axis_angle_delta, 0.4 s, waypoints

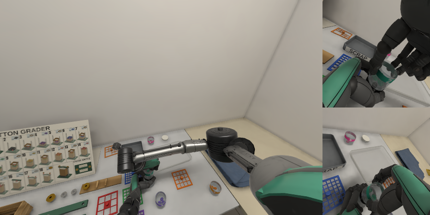R 414 -107 99, 0 0 -100, 44 -90 0, 40, tips 16 17 124, 24 71 125, 7 73 125, -10 43 56, -22 42 51. L 416 -116 46, 30 -87 -40, -94 -33 0, 32, tips 15 -21 124, 24 -65 125, 6 -70 125, -10 -42 56, -22 -42 51. Base. Camera 105 -36 617, 80 -35 -48, -39 -92 2

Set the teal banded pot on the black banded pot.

right position: 0.0 0.0 0.0; rotation: -0.83 -0.37 0.41 0.1; gripper: 4.6; thumb: 0.0 -0.3 0.0; index: 0.0 0.4 0.0; middle: 0.0 0.4 0.0; ring: 0.0 0.0 0.0; little: 0.1 -0.1 0.1
left position: 0.0 0.1 -0.1; rotation: -0.35 0.82 0.44 0.2; gripper: 1.7; thumb: 0.4 -3.4 -1.2; index: -0.2 1.6 -0.5; middle: -0.1 1.9 -0.7; ring: 0.0 0.1 0.0; little: 0.1 0.1 0.1
base: 0.0 0.0 0.0
